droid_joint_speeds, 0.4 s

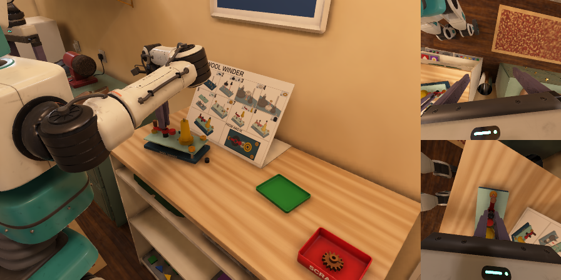R joints 97 11 -103 71 -80 81 -30, 529 -39 944, 0 0 -100, 100 -2 0, 17. L joints -12 118 29 110 121 -94 31, 363 369 1133, 0 0 -100, 0 100 0, 128. Torso joints 387. Base. Camera -193 -625 1454, 74 40 -54, 46 -89 -3

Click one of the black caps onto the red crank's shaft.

[-0.04, -0.01, -0.02, -0.01, -0.03, -0.04, 0.00, 1.00, -0.01, 0.00, 0.00, 0.00, 0.00, 0.00, 0.00, 0.00, 0.000, 0.000, 0.000, 0.000]
